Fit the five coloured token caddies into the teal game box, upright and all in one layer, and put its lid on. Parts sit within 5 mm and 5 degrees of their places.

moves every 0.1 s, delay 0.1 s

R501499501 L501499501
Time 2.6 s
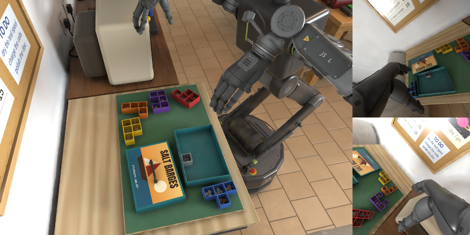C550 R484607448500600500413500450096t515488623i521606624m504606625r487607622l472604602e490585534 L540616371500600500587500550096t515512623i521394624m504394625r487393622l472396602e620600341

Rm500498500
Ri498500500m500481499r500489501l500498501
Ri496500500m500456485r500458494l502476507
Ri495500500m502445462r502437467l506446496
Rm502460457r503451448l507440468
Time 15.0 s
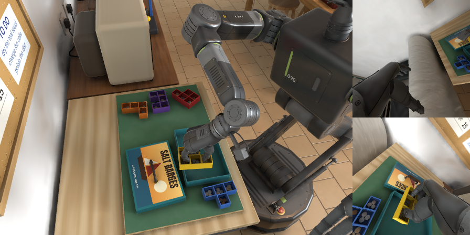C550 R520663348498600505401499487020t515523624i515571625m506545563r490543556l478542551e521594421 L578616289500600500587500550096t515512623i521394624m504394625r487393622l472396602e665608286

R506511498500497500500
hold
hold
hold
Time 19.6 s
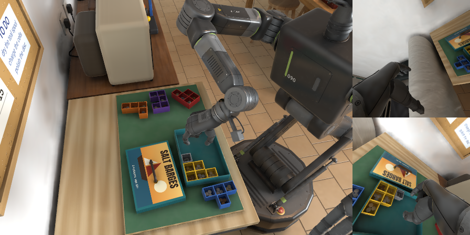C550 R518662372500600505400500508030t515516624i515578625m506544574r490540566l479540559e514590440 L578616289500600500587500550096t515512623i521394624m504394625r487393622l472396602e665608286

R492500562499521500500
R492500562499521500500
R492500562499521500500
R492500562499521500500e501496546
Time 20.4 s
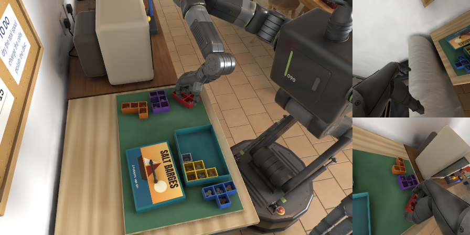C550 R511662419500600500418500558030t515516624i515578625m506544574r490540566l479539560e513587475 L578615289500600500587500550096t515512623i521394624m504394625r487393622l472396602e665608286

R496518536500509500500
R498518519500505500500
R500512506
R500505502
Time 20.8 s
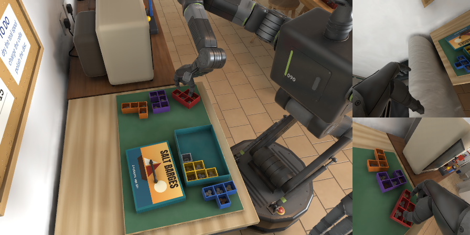C550 R509670435500600499427501568030t515516624i515578625m506544574r490540566l479539560e514594489 L578616289500600500587500550096t515512623i521394624m504394625r487393622l472396602e665608286

R501501501
hold
hold
R500502501
R500506501500501500500
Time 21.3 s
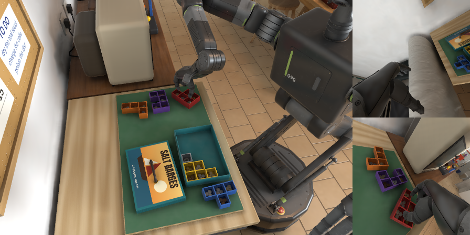C550 R509671435500600500427500568030t515516624i515578625m506544574r490540566l479539560e514594488 L578616289500600500587500550096t515512623i521394624m504394625r487393622l472396602e665608286

R500510500
R500513500t500503500i500497500
R501512501t500509500i500492500e497503495
R501508501t500512500i500488500
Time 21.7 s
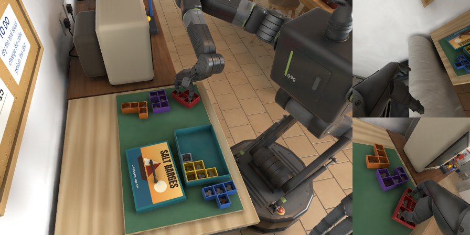C550 R509675435500600500428500569028t515517624i515576625m506544574r490540566l479539560e513596487 L578616289500600500587500550096t515512623i521394624m504394625r487393622l472396602e665608286

R501504501t500502500i500498500
Rt501503499i501495499m500500498r500501498l500500498
Rt501506498i501492498m500500497r500500497l501500497
Rm500500497r500500497
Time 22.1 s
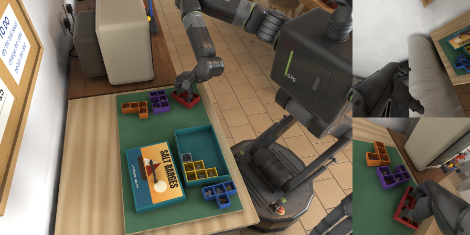C550 R509677435500600500428500569020t515523624i515571625m506544572r490540564l479539558e513596486 L578616289500600500587500550096t515512623i521394624m504394625r487393622l472396602e665608286

Rt501508499i501491499m500500497r500500497l501501497
Rm500500497r500500497
Rm500500497r500500497l500500498
Rm500500497r500500497l500500498
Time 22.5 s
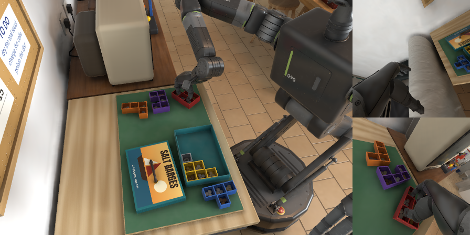C550 R509677435500600500428500569019t515524624i515571626m506544568r490540561l479540555e513596486 L578616289500600500587500550096t515512623i521394624m504394625r487393622l472396602e665608286

hold
Ri501491498m500500497r500501497l500501498
hold
R500496500m500500497l500501498
R500490500m500501498r499501499
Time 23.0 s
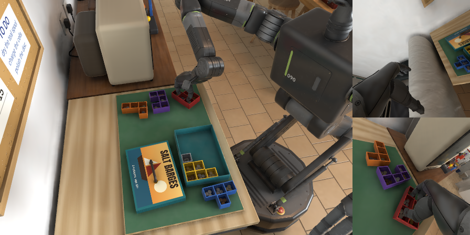C550 R509677435500600500428500569019t515523624i515571625m506544565r491541557l479541552e513596486 L578616289500600500587500550096t515512623i521394624m504394625r487393622l472396602e665608286

R500478500500499501500
R501466500500496500500
R504463491500490500500t500508498r500502499l500501499
R509470477500482500500
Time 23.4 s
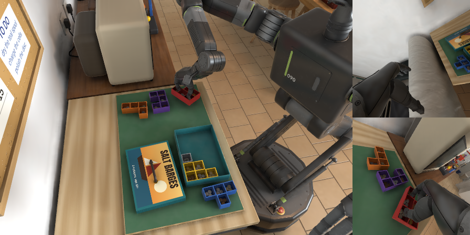C550 R509667434500600500425500566020t515523624i515571625m506545563r490542557l478541551e515591489 L578616289500600500587500550096t515512623i521394624m504394625r487393622l472396602e665608286

R512481467501475500500e499483480
R512491464501472499500e498487479
R512496465500471499500e498492482
R511499468500471500500e497496486
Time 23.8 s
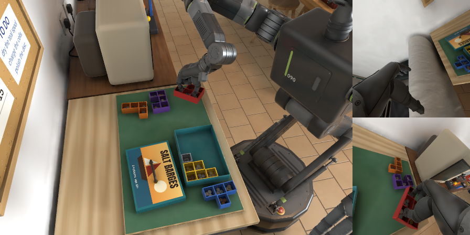C550 R514661421501600501407500536020t515523624i515571625m506545563r490543556l478542551e515586481 L578616289500600500587500550096t515512623i521394624m504394625r487393622l472396602e665608286

R511499471500470500500e499496489
R511499472500470500500
R510499473500471500500
R510499473500470499500
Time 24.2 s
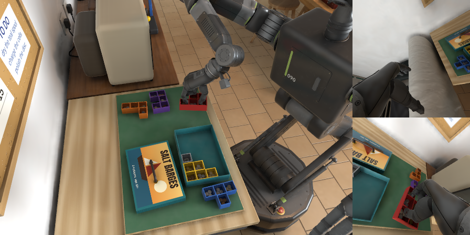C550 R518661408500600502400500495020t515523624i515571625m506545563r490543556l478542551e514585476 L578616289500600500587500550096t515512623i521394624m504394625r487393622l472396602e665608286

R509499473500470499500
R509499474500471500500
R510499474500471500500
R510499473499470500500e499501498
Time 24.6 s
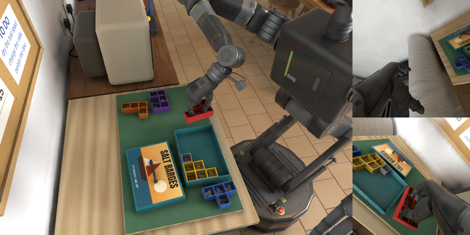C550 R522661398499600504409501459020t515523624i515571625m506545563r490543556l478542551e514586475 L578616289500600500587500550096t515512623i521394624m504394625r487393622l472396602e665608286

R509499473499470500500e499500498
R509499474500470500500
R510499473500471500500
R510499472500471500500
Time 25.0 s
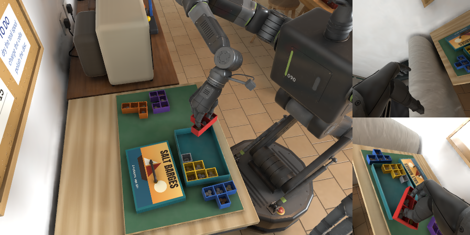C550 R526661385497600504438501421020t515523624i515571625m506545563r490543556l478542551e513586472 L578616289500600500587500550096t515512623i521394624m504394625r487393622l472396602e665608286

R510498471499470500500
R510498470499470500500
R511499469499471500500e500498477
R512501467500472501500
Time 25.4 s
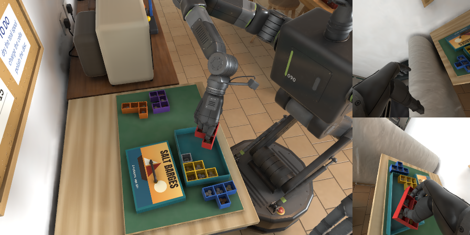C550 R530660374496600503471501404020t515523624i515571625m506545563r490543556l478542551e512587467 L578616289500600500587500550096t515512623i521394624m504394625r487393622l472396602e665608286

R512504467500474501500
R512509468499476500500
R509512476499482500500
R505513488499489500500
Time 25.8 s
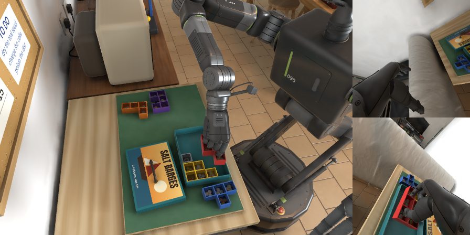C550 R535663360494600501508502400020t515523624i515571625m506545563r490543556l478542551e512589455 L578616288500600500587500550096t515512623i521394624m504394625r487393622l472396602e665608286

R501509497
R500504501
hold
R501499501500500500500
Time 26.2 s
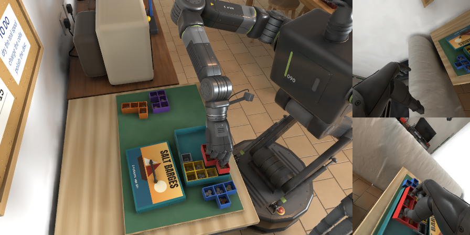C550 R536667356494600500518501402020t515523624i515571625m506545563r490543556l478542551e511593451 L578616289500600500587500550096t515512623i521394624m504394625r487393622l472396602e665608286

hold
hold
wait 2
R499499502499499499500
R499500502498499498500
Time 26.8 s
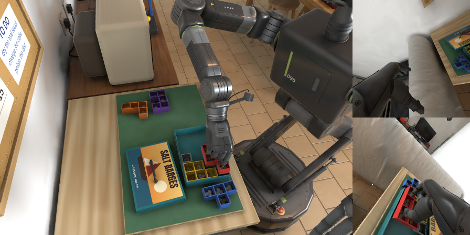C550 R536667356494600500518501402020t515523624i515571625m506545563r490543556l478542551e511593451 L578616289500600500587500550096t515512623i521394624m504394625r487393622l472396602e665608286

R499501502
R500501502
R500502501
R501503501
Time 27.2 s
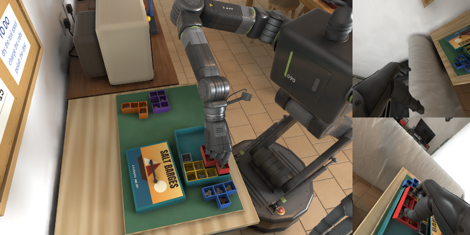C550 R536668357496600498519499402020t515523624i515571625m506545563r490543556l478542551e510595452 L578616289500600500587500550096t515512623i521394624m504394625r487393622l472396602e665608286

R501504501
R500505502
R500505501
R501504500
